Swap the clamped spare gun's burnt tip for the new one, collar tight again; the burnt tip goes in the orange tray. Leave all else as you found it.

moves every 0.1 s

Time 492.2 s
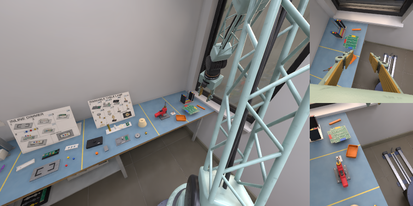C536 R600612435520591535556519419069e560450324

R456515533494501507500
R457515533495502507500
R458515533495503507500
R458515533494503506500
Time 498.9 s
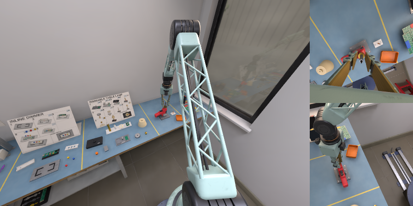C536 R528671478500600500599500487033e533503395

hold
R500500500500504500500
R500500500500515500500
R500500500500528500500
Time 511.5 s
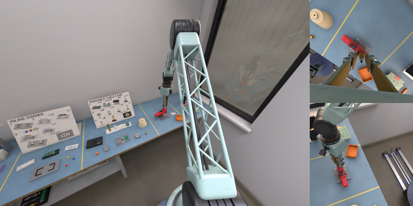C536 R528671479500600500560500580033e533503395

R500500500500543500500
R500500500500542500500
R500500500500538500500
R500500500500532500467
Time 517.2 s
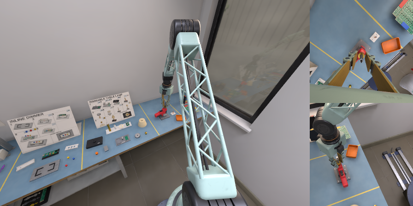C536 R528671478500600500587500450034e533503395

R500500500500543500500
R500500500500542500500
R500500500500542500500
R500500500500543500500
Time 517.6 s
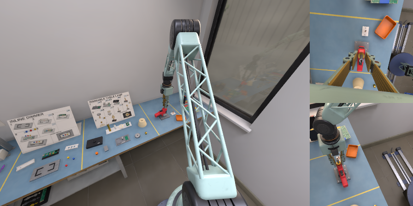C536 R528671478500600500534500406034e533503395

R500500500500543500500
R500500500500542500500
R500500500500542500500
R500500500500542500500
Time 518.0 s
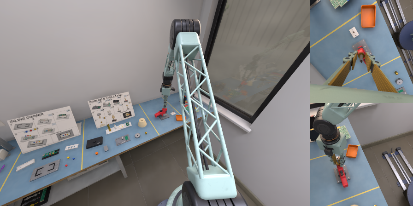C536 R528671478500600500473500404034e533503395

R500500500500543500500
R500500500500543500500
R500500500500542500500
R500500500500542500500
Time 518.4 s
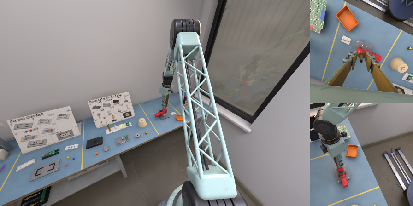C536 R528671479500600500422500438034e533503395

R500500500500543500500
R500500500500543500500
R500500500500542500500
R500500500500542500500
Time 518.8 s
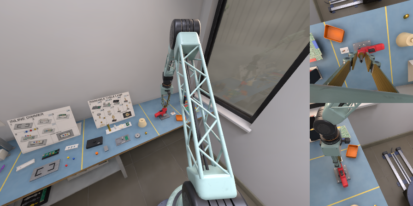C536 R528671479500600500400500495034e533503395

R500500500500543500500
R500500500500542500500
R500500500500542500500
R500500500500543500500
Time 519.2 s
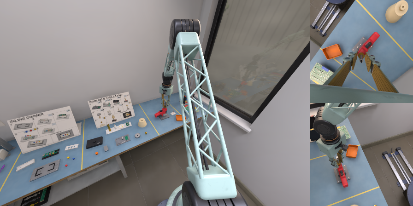C536 R528671479500600500416500554034e533503395

R500500500500543500500
R500500500500542501500
R500500500500542501500
R500500500500543500500
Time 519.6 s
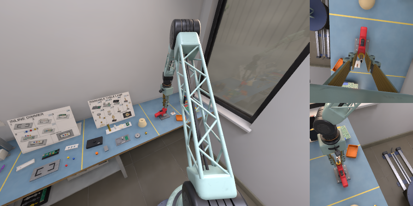C536 R528671479500600500463500593034e533503395

R500500500500543500500
R500500500500542500500
R500500500500542500500
R500500500500543500500
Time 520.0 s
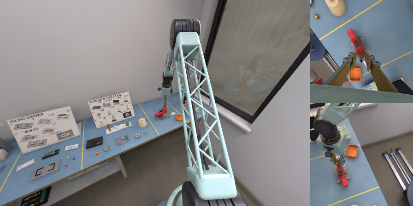C536 R528671479500600500517500599034e533503395

R500500500500543500500
R500500500500542500500
R500500500500542500500
R500501500500542500500
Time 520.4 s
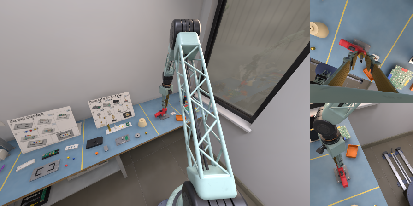C536 R528671479500600500577500564034e533503395

R500500500500538500500
R500500500500532500466
R500500500500519500500
R500500500500507500500
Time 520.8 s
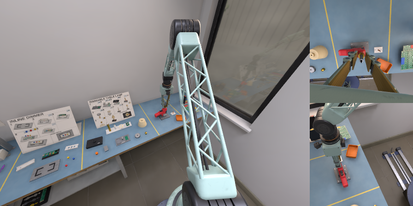C536 R528671479500600500597500524031e533503395

hold
hold
hold
hold
hold
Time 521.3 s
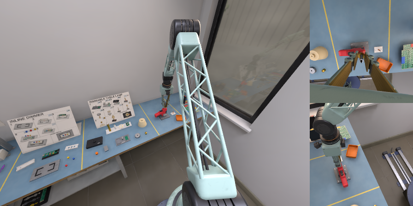C536 R528671479500600500597500524026e533503395

R500500500500487500500
R500500500500473500500
R500500500500464500500
R500500500500460500500
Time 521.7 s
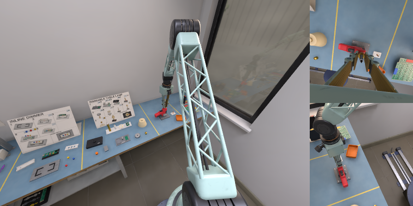C536 R528671479500600500581500559026e533503395

R500500500500458500500
R500500500500457500500
R500500500500458500500
R500499500500458500500
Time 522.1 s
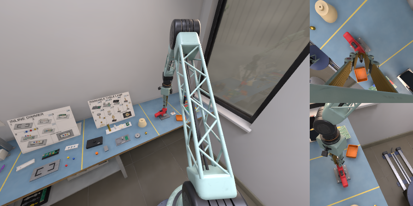C536 R528671479500600500531500595026e533503395

R500499500500457500500
R500499500500457500500
R500499500500458500500
R500499500500458500500
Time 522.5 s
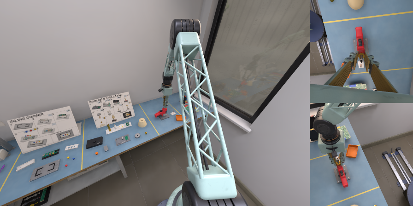C536 R528671478500600500470500595026e533503394

R500499500500457500500
R500499500500457500500
R500499500500458500500
R500499500500458500500
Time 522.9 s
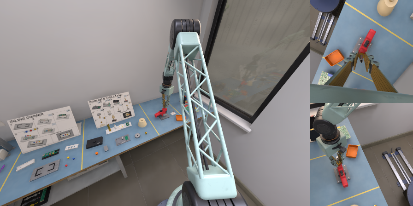C536 R528670479500600500425500566026e533503395

R500499500500458500500
R500499500500457500500
R500499500500457500500
R500499500500458500500
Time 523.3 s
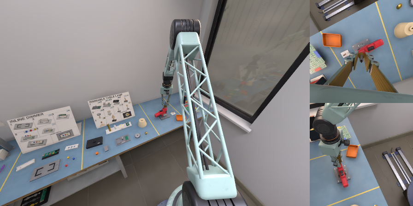C536 R528670479500600500400500502026e533503395

R500499500500458500500
R500499500500458500500
R500499500500457500500
R500499500500457500500
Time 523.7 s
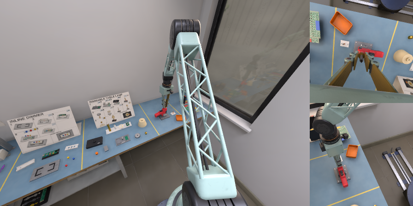C536 R528670479500600500418500443026e533503395

R500499500500457500500
R500499500500458500500
R500498500500458500500
R500498500501458500500
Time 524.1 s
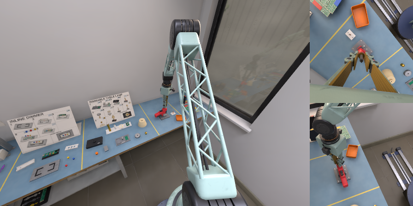C536 R528670478500600500466500406026e533503395

R500498500501457500500
R500498500500457500500
R500498500500457500500
R500498500500457500500
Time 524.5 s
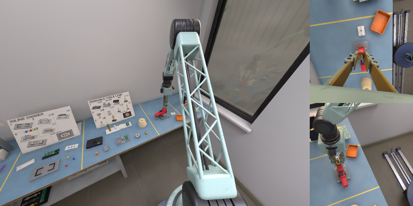C536 R528670478500600500528500404026e533503394

R500498500500458500500
R500498500500458500500
R500498500500458500500
R500498500500457500500
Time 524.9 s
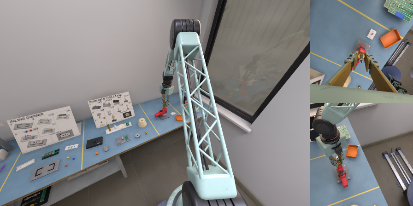C536 R528670478500600500578500437026e533503395

R500498500501458500500
R500498500500461500500
R500498500500468500500
R500500500500481500500
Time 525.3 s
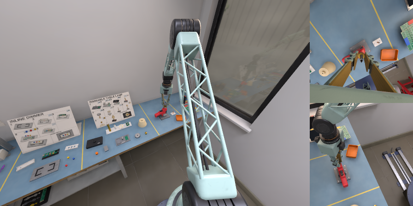C536 R528670479500600500599500485026e533503394

hold
hold
hold
R500501500
R500502500500500500510
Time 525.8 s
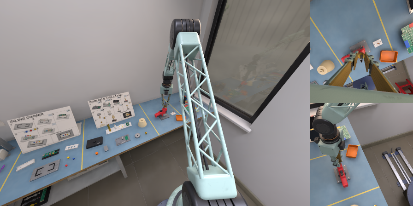C536 R528670479500600500599500486026e533503394

R500502500500500500508
hold
hold
R500500500500502500500
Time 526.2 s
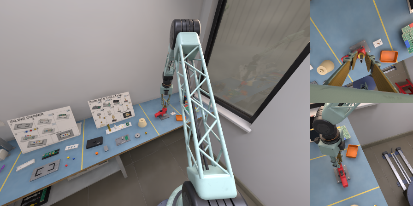C536 R528670479500600500599500486034e533503395

R500500500500513500500
R500500500500525500500
R500500500500535500500
R500500500500540500500
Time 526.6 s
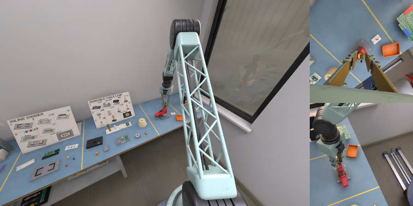C536 R528670479500600500590500456034e533503395

R500500500500543500500
R500500500500543500500
R500500500500542500500
R500500500500542500500
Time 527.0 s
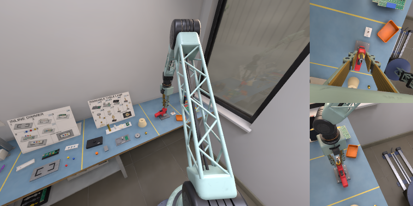C536 R528670479500600500548500412034e533503395

R500500500500543500500
R500500499500543500500
R500499499500542500500
R500500500500542500500
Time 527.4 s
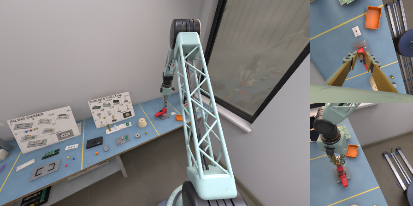C536 R528670478500600500487500401034e533503394

R500500501500542500500
R500500500499543500500
R500500500499543500500
R500500500500543500500
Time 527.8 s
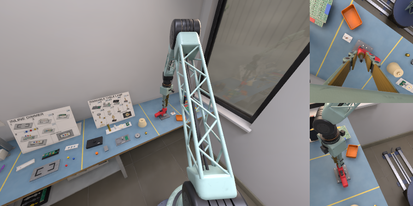C536 R528670479500600500432500427034e533503395

R500500500500542500500
R500500500500542500500
R500500500500542500500
R500501500500542500500
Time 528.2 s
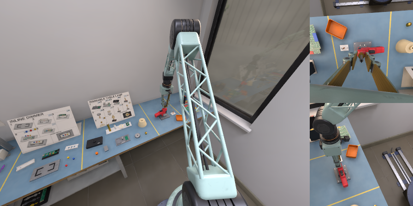C536 R528670478500600500402500480034e533503394

R500499500500543500500
R500500500500542500500
R500500500500542500500
R500500500500543500500
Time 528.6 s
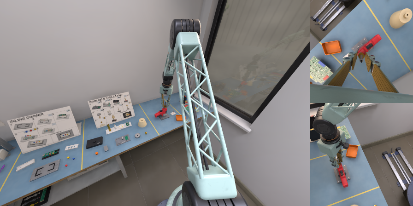C536 R528670479500600500409500541034e533503395

R500500500500543500500
R500500500500542500500
R500500500500542500500
R500500500500542500500
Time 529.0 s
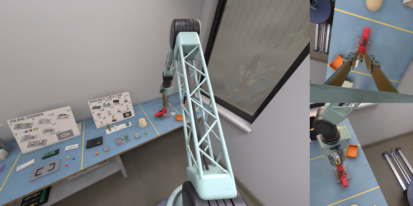C536 R528670479500600500450500587034e533503394

R500500500500543500500
R500500500500543500500
R500500500500542500500
R500500500500541500500
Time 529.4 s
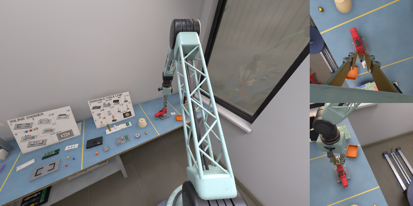C536 R528670479500600500510500600034e533503394

R500500500500538500500
R500500500500533501500
R500499500502522502500
R500498499504511504500
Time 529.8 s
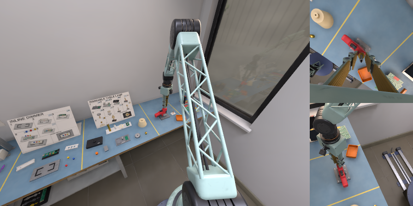C536 R528670479499600501554500584034e533502394

R500496498507508507500
R500495499510509510500
R501494499511510511500
R502494498511510511500
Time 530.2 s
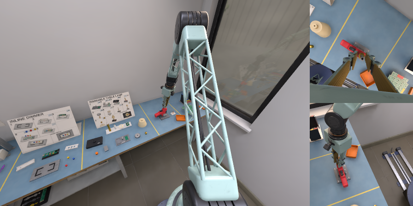C536 R528669478490599512563497578034e538496389

R501494499509509510500
R501495499508507508500
R501496500506506507500
R501497499506506507500
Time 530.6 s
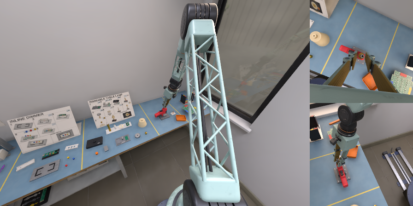C536 R528667478480594527574496568034e543492385

R500497499506506506500
R501498499505505505500
R500497500505505505500
R501497500505505506500
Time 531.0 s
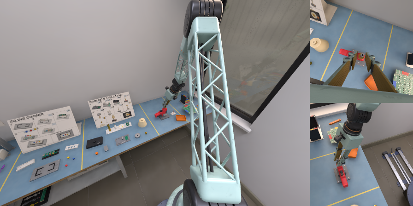C536 R528666477476590536579497561034e546490384

R501497499505505506500
R501498499505505506500
R501497500505505505500
R500497500505505504500
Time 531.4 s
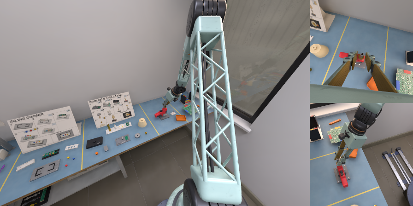C536 R529665477472586543583499556034e548489383

R500498500504504504500
hold
R501500501
hold
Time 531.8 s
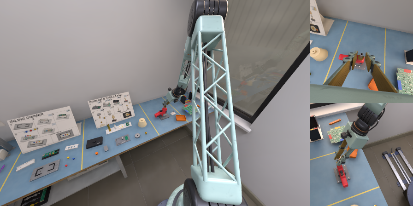C536 R529664477471583548586500552034e549489383

R500500500500500500466
hold
hold
hold
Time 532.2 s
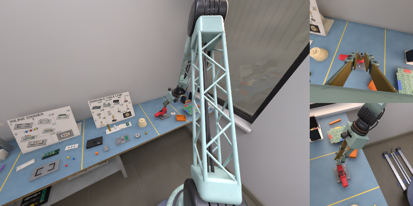C536 R529664477471583548586500552025e549489383

hold
hold
hold
hold
R500496500
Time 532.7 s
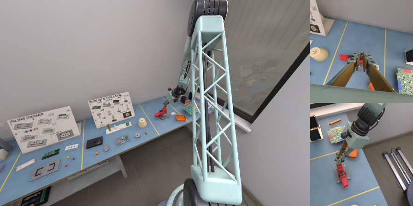C536 R529664477471583548586500552011e549489383

R500491500
R500488499
R500487499
R500486500
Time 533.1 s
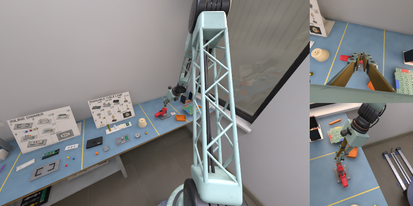C536 R529660477471583548586500552011e549486380

R500483500
R500481500
R500481500
R500482500
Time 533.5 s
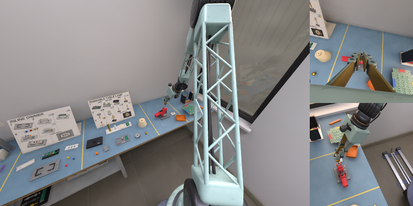C536 R529652477471583548586500552011e549481375

R499481500
R500478500
R501476499
R506475489
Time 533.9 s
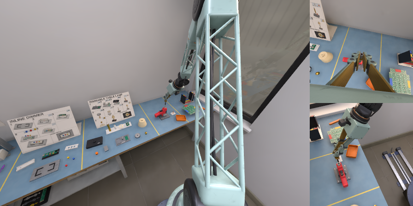C536 R529642476471583548586500552011e548476369

R512479477500501500500
R519490464
R523506456499501500500
R522524458
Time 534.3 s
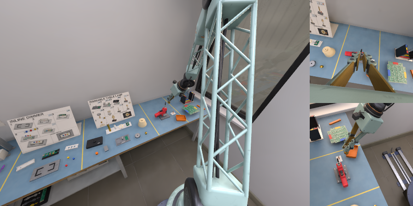C536 R537640461472582550587499550011e552469360

R518537464499501500500
R511550476498501500500
R506557487498501500500
R502559495498501500500
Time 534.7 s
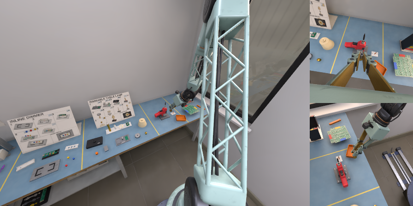C536 R542661453472583549587501549011e558477370

R501558499500502499500
R500555500500502499500
R500553500500502499500
R501546500
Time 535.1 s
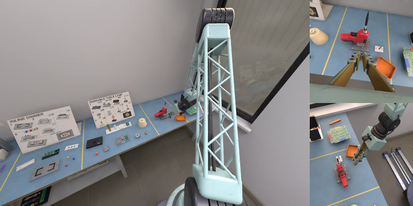C536 R542683453473583549588501547011e560495387

R501538500
R501528499
R500520499
R500509499
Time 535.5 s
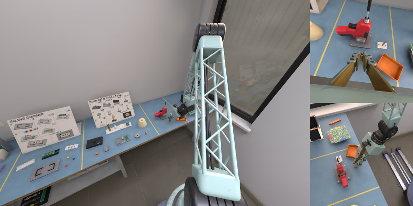C536 R542694453473583549588500547011e562507396

R500503500
hold
hold
R500503500
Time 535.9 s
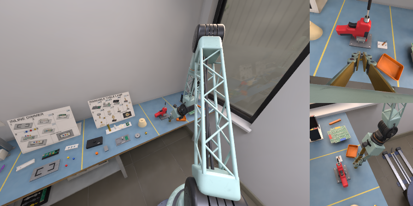C536 R542695453474583549588500547011e562507396

R500506500
R500508500
R500507500501500500517
R500504500
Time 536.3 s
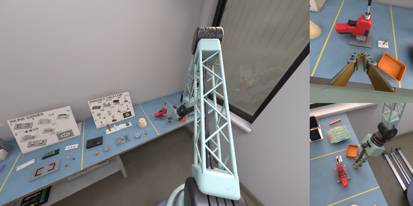C536 R542697453474583549588500547011e562510398

R500502500500501500500
hold
hold
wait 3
R500493500
